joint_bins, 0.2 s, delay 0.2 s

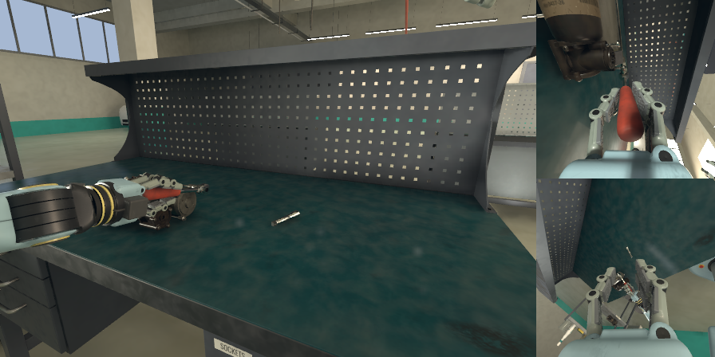R joints 112 -11 16 23 -100 -111, 699 -26 429, 28 40 -87, -69 -55 -47, 34. L joints -10 57 113 -16 -23 -26, 556 456 97, 98 5 -17, 17 -13 98, 20. Torso joints 333. Head 26 16. Camera 162 40 275, 87 42 -27, 44 -90 0

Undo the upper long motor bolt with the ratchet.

126 128 131 128 126 129 83 128 118 122 87 136 158 1 128 128 128
